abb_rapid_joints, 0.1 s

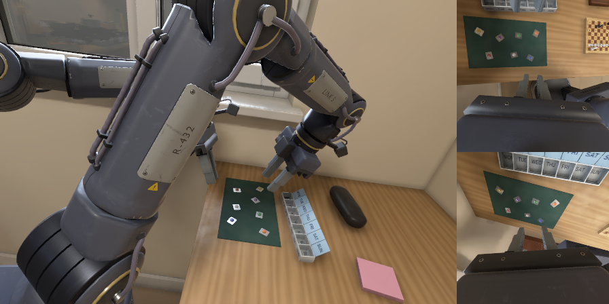R joints 38 12 -23 86 14 80 19, 302 -515 128, 17 37 -91, -97 -8 -21, 35. L joints -51 77 27 37 -14 77 -39, 322 -377 117, -26 -32 -91, -94 29 16, 17. Torso joints 416. Camera -161 -328 452, 87 -15 -48, -10 -99 12
T_ROB_R: MoveAbsJ [38.4,11.7,-22.6,86.3,14.1,80.2,18.6], vmax, fine, tool0;
T_ROB_R: g_MoveTo 35.4;
T_ROB_L: MoveAbsJ [-51.0,76.6,27.1,37.1,-14.3,76.9,-38.6], vmax, fine, tool0;
T_ROB_L: g_MoveTo 16.7;
Set_torso [415.7];

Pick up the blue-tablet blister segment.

T_ROB_R: MoveAbsJ [39.7,12.7,-23.8,85.9,16.4,81.5,22.9], vmax, fine, tool0;
T_ROB_L: MoveAbsJ [-52.5,82.1,29.1,31.8,-14.9,75.7,-48.2], vmax, fine, tool0;
